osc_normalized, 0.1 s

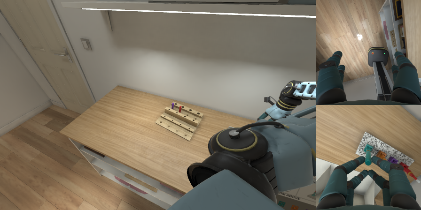R -11 -727 144, 0 0 -100, -64 -77 0, 12, tips 19 -14 131, 19 14 132, -19 6 132, -19 -8 132. L 509 213 341, 0 0 -100, 0 -100 0, 112, tips 19 66 131, 19 -66 131, -19 -66 131, -19 66 131. Base. Head -46 41. Camera 110 -62 634, 52 -54 -66, -72 -70 0

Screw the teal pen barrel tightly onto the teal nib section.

[0.024, 0.008, -0.003, 0.001, 0.002, -0.348, 1.00, 0.001, 0.014, -0.006, 0.000, -0.022, -0.008, 0.000, -0.020, -0.010, 0.000, 0.019, -0.010, 0.000, 0.000, 0.000, 0.000, 0.000, 0.000, -1.00, 0.000, 0.000, 0.000, 0.000, 0.000, 0.000, 0.000, 0.000, 0.000, 0.000, 0.000, 0.000, 0.000, 0.000, 0.000, 0.000, 0.000]
